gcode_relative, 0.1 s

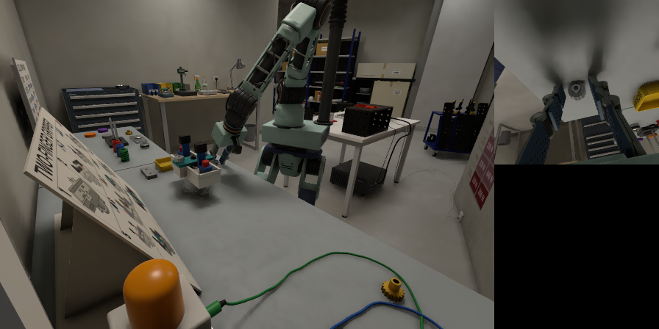R 399 -150 27, -24 -52 -82, 91 -41 0, 40. Base. Camera 1062 319 349, -82 -42 -38, -46 89 1

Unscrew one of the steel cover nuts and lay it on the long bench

G91 G1 X0.0 Y0.0 Z3.0 A1.3 B-0.7 C0.0 S40.0
